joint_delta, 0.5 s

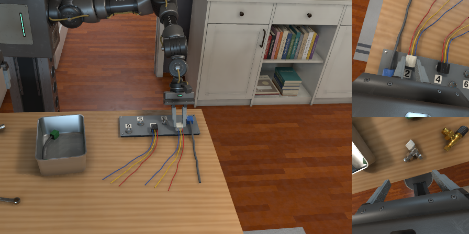R joints 142 -12 -130 98 -31 43 -155, 452 35 184, 0 0 -100, 0 -100 0, 110. L joints -4 104 -22 93 -34 6 103, 457 691 39, 51 5 -86, 8 -100 -1, 25. Torso joints 610. Camera 1602 539 913, -80 10 -59, 6 100 8

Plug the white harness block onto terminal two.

R498496497491499507497500 L468482540487483498489475 T499
